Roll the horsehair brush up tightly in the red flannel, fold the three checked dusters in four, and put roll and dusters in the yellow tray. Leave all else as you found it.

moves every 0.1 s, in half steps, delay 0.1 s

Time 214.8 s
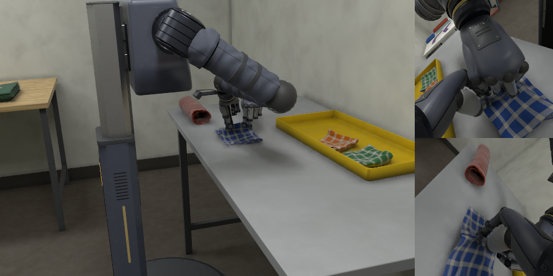C518 R517622650520598504497496600000t514536625i524548625m507552627r490540559l479540554e547573553 L533622651493600499497501600000t516465624i524451625m506450626r490460559l479460553e481551723

Rl500501498 Lt505458477l500499498
hold
Rr499501499l500501499 Lr500499499l500499499
Rl500501499
Rr500501499 Lr500499499
Rr500501499 Lr499499499
R498492499r500502499 L500492500
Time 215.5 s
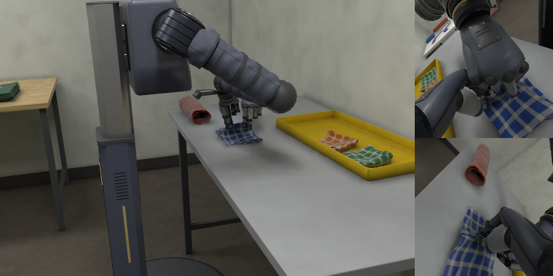C518 R516622650520598504497496600000t514536625i524548625m507552627r490542556l478542551e547573553 L533622651493600499497501600000t516465624i524451625m506450626r490458556l478458551e481551723

R498472499501498498500 L500472500501500496500r500499499
R498448499501498496500e516472510 L500446500500500492500
R498424499502500494500e520460518 L498422499501500490500
R498406499502500492500 L500406500499500487500
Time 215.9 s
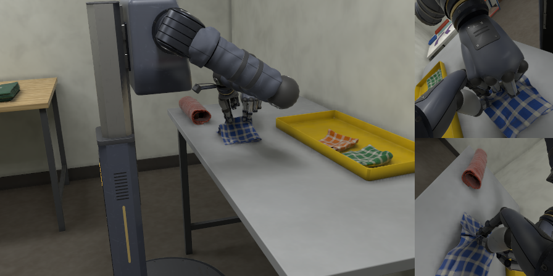C518 R516611650523597505496496600000t514536625i524548625m507552627r490543556l478542551e550568555 L533611651498600499497501600000t516465624i524451625m506450626r490457556l478458551e478546726

R501396502501500490500 L503398503500500484500
R514402510503498490500 L513400512500498484500i492522489
R538422529506494491500 L539422531502496486500e491464510
R565448544509492490500 L565448550503492488500
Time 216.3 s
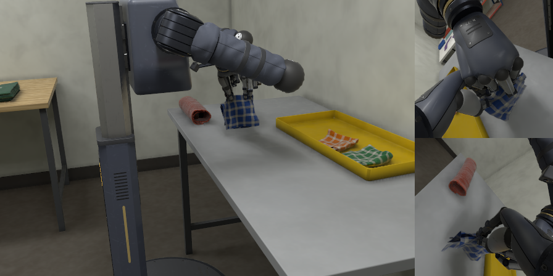C518 R522589655530595510493492599000t514536625i524548625m507552627r490543556l478542551e555557560 L539589655511599500495500600000t516465624i524452625m506450626r490457556l478458551e474538729

R581476553510490492500 L581476561505490491500t505457477m497521486
R586496556512488493500e509482490 L586496564505490491500
R588504557512488493500e507484496 L588502567505490491500
R588504557512488493500e503488503 L588502567505488491500
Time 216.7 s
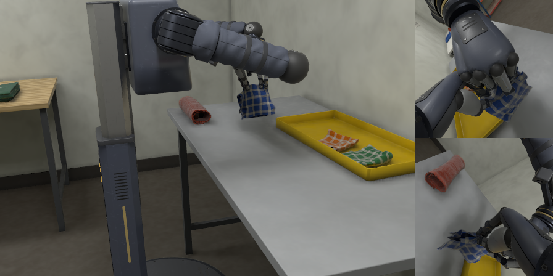C518 R539588666534592518485486598000t514536625i524548625m507552627r490543556l478542551e557552559 L555588668516599503488499599000t516465625i524452625m507450626r490457556l478458551e478537728

R588502559512488493500e501488511 L586502566505490491500
R588502559514488493500e499488518 L586502564505490489500m496522486
R586506558512488493500e498486524 L586504564505488491500
R586506556512488493500e497480534 L586504566505488491500
